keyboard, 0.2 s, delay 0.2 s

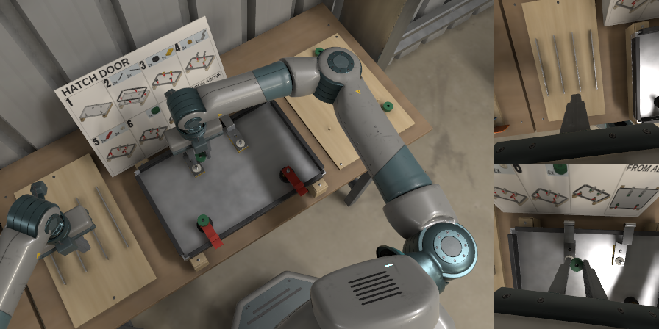R -123 1065 449, 1 100 0, 90 -1 43, 28. L -386 1033 206, 0 100 0, 85 0 53, 0. Base. Camera 1169, 0 93 37, 100 0 0

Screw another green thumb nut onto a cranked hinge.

R> f1 x10
